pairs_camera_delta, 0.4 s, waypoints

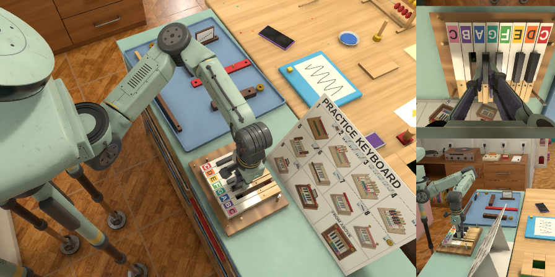R 108 128 1016, 0 52 86, -46 -76 46, 11. Base. Camera 1012, 0 -51 -86

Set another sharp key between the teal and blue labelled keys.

position x=+0 y=+3 z=+4 rotation rx=+0.4 ry=-0.3 rz=-0.7 grip=-11 | base forward=+0 left=+0 turn_left=+0.0
